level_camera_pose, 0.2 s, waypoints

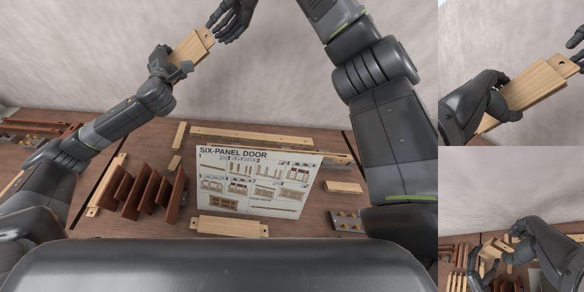R -16 157 546, -81 58 -10, 27 52 81, 48, tips 15 16 125, 21 78 126, 4 78 125, -12 79 122, -28 81 109. L -145 254 523, 25 52 81, 52 64 -57, 68, tips 15 -6 124, 20 -89 125, 4 -89 125, -12 -89 121, -27 -86 109. Base. Head 0 55. Camera 671, 0 82 57, 100 0 0
R496539386419558490527552581048t500500500i500500500m500500500r500500500l500500500 L464563381525552581552564443068t500500500i500500500m500500500r500500500l500500500 B500500500 E500500

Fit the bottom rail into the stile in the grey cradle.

R489544385419558490526551582048r500501500 L464563381525552581552564443054t501469496i500517499m500510499r500504500l500501500 B500499500
